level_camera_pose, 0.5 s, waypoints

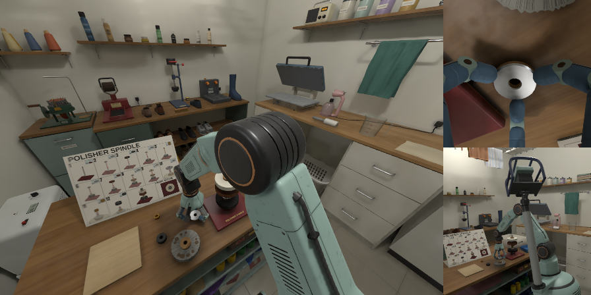R -117 599 384, 0 100 0, -85 0 52, 41, tips 0 -31 133, 23 13 132, -23 14 132. Base. Camera 613, 0 54 84, 100 0 0
R471650346500600500415500552041t500500500i500500500m500500500 B500500500

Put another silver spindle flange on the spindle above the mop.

R471649346500600500415500552026t500507497i492496496m508495496
